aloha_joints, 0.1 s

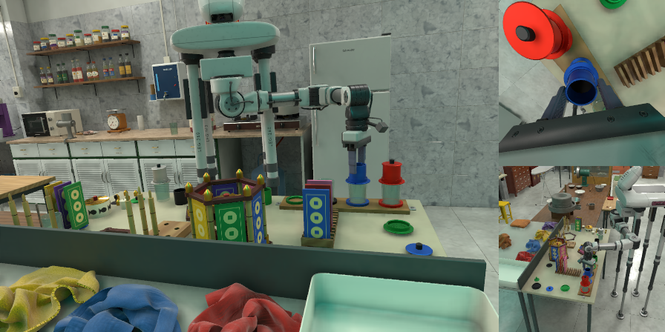R joints -104 90 89 102 90 92 131, 547 404 135, 0 0 -100, 77 -64 0, 57. Torso joints 648. Base. Camera 1581 83 416, -97 -2 -24, 0 100 -8
[-1.810, 1.570, 1.546, 1.781, 1.568, 1.597, 2.293, 0.52, 0.648, 0.000, 0.000, 0.000]

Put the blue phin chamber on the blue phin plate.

[-1.810, 1.570, 1.546, 1.781, 1.567, 1.598, 2.293, 0.57, 0.648, 0.000, 0.000, 0.000]
